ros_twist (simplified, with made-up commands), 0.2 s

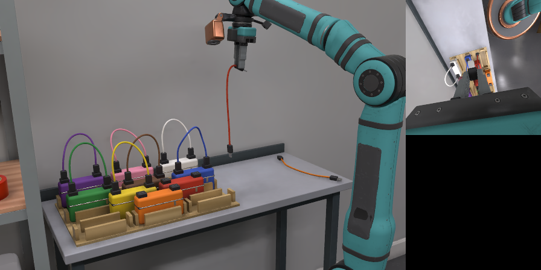R 530 -42 456, 4 8 -100, -93 38 0, 19. Base. Camera -441 1145 645, 67 -69 -27, -72 -69 -3

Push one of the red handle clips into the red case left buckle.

twist: {linear: {x: 0.033, y: 0.210, z: 0.004}, angular: {x: 0.00, y: 0.00, z: 0.02}}
gripper: {position: 0.000}
cmd_vel: {linear: {x: 0.000, y: 0.000}, angular: {z: 0.00}}
